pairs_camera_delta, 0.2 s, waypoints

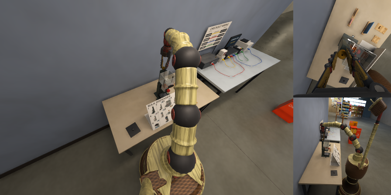R 164 -293 928, -1 58 81, 85 43 -30, 31. Base. Camera 1718, 0 -58 -82

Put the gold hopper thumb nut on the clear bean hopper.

position x=-1 y=+4 z=+5 grip=-31 | base forward=+0 left=+0 turn_left=+0.0
